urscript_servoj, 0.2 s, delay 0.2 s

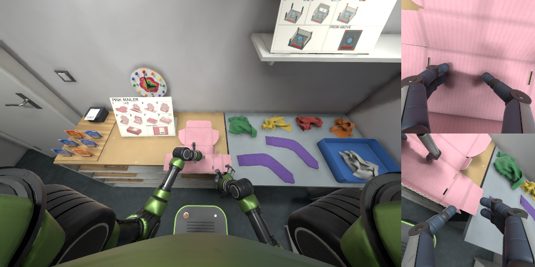R joints -21 -37 130 18 -67 58, 353 -131 906, 73 -8 -68, 39 -76 52, 44, tips 0 -31 145, 12 30 146, -12 30 146. L joints -20 -6 98 32 -66 99, 470 45 820, 30 5 -95, 4 -100 -4, 62, tips 0 34 144, 12 -42 147, -12 -47 145. Torso joints 693. Base. Camera 98 1 1687, 55 1 -83, 1 -100 0
servoj([-0.3693, -0.6414, 2.2678, 0.3169, -1.1697, 1.0124]) # right
rq_move(167) # right
set_thumb([0.000, -0.031, 0.145]) # right
set_index([0.012, 0.030, 0.146]) # right
set_middle([-0.012, 0.030, 0.146]) # right
servoj([-0.3457, -0.1035, 1.7164, 0.5602, -1.1454, 1.7305]) # left
rq_move(130) # left
set_thumb([0.000, 0.034, 0.144]) # left
set_index([0.012, -0.042, 0.147]) # left
set_middle([-0.012, -0.047, 0.145]) # left
set_torso([0.693])
set_base([0.000, 0.000, 0.0000])

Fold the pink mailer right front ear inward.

servoj([-0.0806, -0.5801, 2.1586, 0.5261, -1.3270, 1.0100]) # right
set_index([0.012, 0.029, 0.147]) # right
servoj([-0.3481, -0.1034, 1.6822, 0.5687, -1.1249, 1.7106]) # left
rq_move(118) # left
set_thumb([0.000, 0.042, 0.145]) # left
set_middle([-0.012, -0.042, 0.146]) # left
set_torso([0.692])
set_base([0.000, 0.000, -0.0001])
